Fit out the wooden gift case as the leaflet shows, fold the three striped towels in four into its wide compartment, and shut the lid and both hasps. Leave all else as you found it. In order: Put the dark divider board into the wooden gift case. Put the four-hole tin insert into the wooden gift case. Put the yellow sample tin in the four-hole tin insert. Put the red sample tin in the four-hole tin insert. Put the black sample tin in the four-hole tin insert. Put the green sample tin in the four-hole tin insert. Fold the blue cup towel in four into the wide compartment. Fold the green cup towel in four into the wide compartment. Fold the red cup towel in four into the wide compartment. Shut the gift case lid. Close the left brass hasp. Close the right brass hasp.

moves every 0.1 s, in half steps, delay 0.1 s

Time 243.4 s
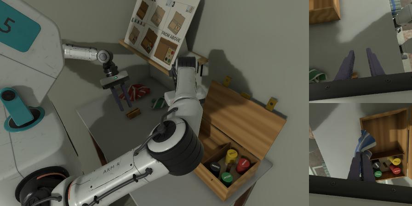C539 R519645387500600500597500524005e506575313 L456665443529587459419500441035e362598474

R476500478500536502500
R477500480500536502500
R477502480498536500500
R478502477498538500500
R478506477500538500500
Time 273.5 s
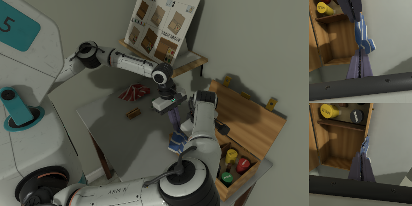C539 R531660383499597523420513442004e511583296 L517660402522597492420513442003e433587435

R536512524507502489500 L536510526507500489500
R534516522507500489500 L534514524507500489500
R531522520507500489500 L532520522507500489500
R529526520505500490500 L529526520507500491500
R529528518505500492500 L527528520507500491500
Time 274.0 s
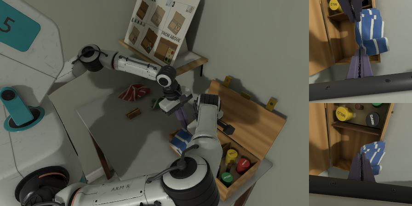C539 R540664389508595530421524443004e512586299 L526664409530595498421524443003e435590433

R527530518505500492500 L525530520505500492500
R527530518507502491500 L525530518505500492500
R525530516505502492500 L525530518505500492500
R525530514505500492500 L525530518505500492500
R525530514505500492500 L523530517505500492500
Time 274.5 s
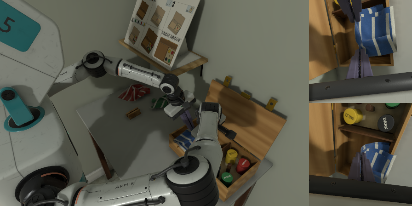C539 R547672395514593534423532445004e514590303 L533672414537593503423532445003e437596431

R523530515505500492500 L521528517505500492500
R521528513504500494500 L519528515506500494500
R519528511504500496500 L519528513504500496500e509518485
R519528511504502496500 L517528513504500496500
R517528511502502496500 L517528513504500496500
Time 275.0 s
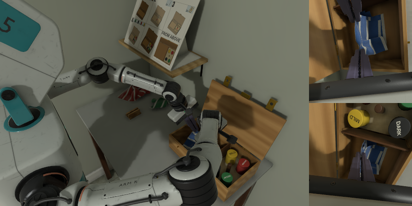C539 R553681399519590538425539446004e515596306 L539681418542591507425539446003e439602429

R517526509502500496500 L517528513504500496500
R517528509502500496500 L515528511502500496500
R517528509504500496500 L515526511502500496500
R515526509504500496500 L513526511504500496500
R513524507502502496500 L513528509
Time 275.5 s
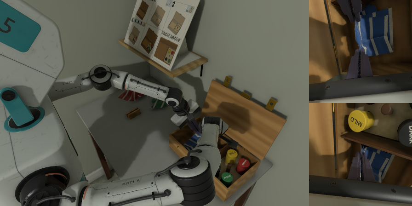C539 R557689402522589540426542447004e515601310 L543688421545589509426542447003e441609426

R510526505 L511526509
R510524505502500498500 L509524507502500498500
R506522504502500498500 L506520506
R506516502 L504518504502500498500
R504512502500500498500 L502512504
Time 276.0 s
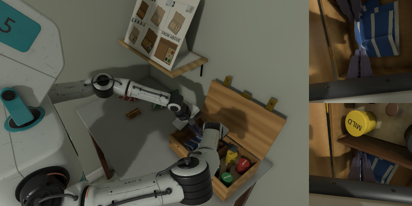C539 R560695404524588541427544448004e515606313 L546695423546588510427544448003e442616423

R502508502 L502508504
R502504500
hold
hold
R502502498500500500514 L500500500500498500515
hold
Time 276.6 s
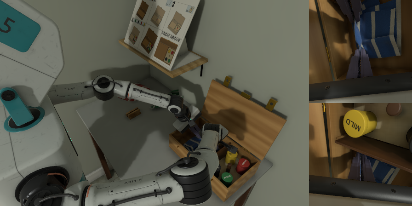C539 R560697404525588542428545448004e515607314 L546697423547588510427545448003e442618422

L500500502502500500500
hold
hold
hold
hold
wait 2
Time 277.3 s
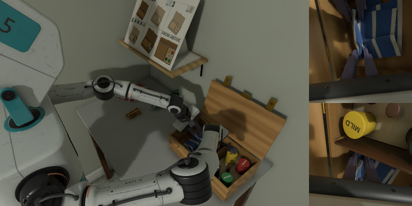C539 R560697404525588542428545448018e515607314 L546697424547588511428545448018e442618422

hold
L500500498
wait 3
R500498502500500500503 L502498500500500498503
R502494502 L502494502500500498503
R502486502502500498500e500486504 L502488504500500500503
R504480502 L504480504500500500503
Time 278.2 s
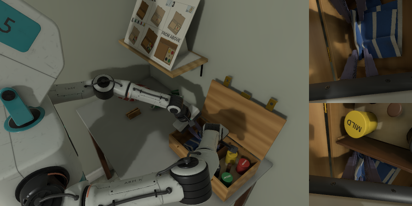C539 R561696404525587542428545448021e515607314 L546696423548587511428546448018e442617423

R502474500 L502474502500500498503
R500470498 L498470500
R496464496 L494464498
R494462494498498500504 L492460497498500502509e495464510
R491464493494496498500 L488462495
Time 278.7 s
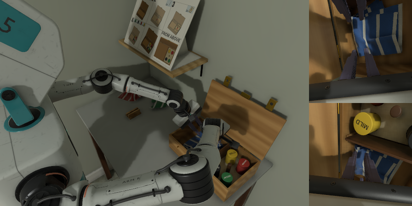C539 R561688404525587542428546448021e515601312 L546688423548587511428546448021e441612426

R489472491490492499500 L482468493496502504500
R485478491486486497500 L476472494494502504500
R483482491484480495500 L474474494494500502500
R481486489482478493500 L471476492494502502500
R483488489480478493500 L469478490492502505500
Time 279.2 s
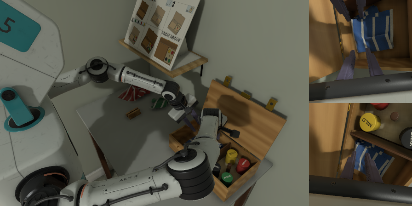C539 R557681401524591535437542434025e514596312 L540679422546588507427543447030e438602431

R483488489478476493500 L467478490492502505500
R481488489480476493500 L467478492492502505500
R483488489482476493500 L468480494492500505500e481474521
R483490489482476493505 L466480494492496505505
R483494491482474497500 L462482499492492503500
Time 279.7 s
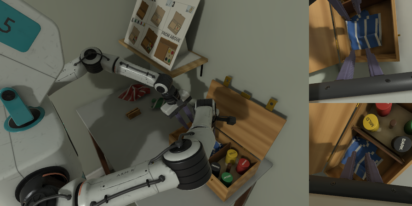C539 R552678398524594522458531415025e513592315 L531673419543590501425536445030e433595439

R484496493484472499500 L460486503492488503500
R484498495488472501500 L458488507492482501500
R486498495490470503500 L456490509492478501500
R486500495490470505500 L455492511492478501500
R484502495488470505500 L455492511490478501500e469468518
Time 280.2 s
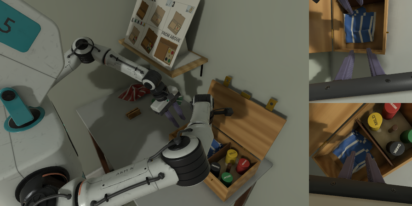C539 R548677396519597516483519403030e512591317 L520670420543590501435532431035e425587446

R484500495488470503500 L455490511490476501500
R486500493490470503500 L455490511492476503500
R487500493490470505500 L455490511492476503500
R488500495490472505500 L456492509492478501500
R486500495492474503500 L460492509494480500500
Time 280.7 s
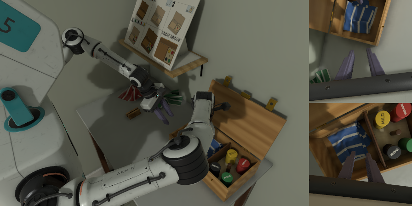C539 R544677394511599510511509401030e512593318 L507667423543590503453525415035e416579450

R488500495492478503500 L466494508494482500500
R494500496494484502500 L476496506496488500500
R496500498496490500500 L484498505498494502500
L492500501498496502500
R498500500500498500500
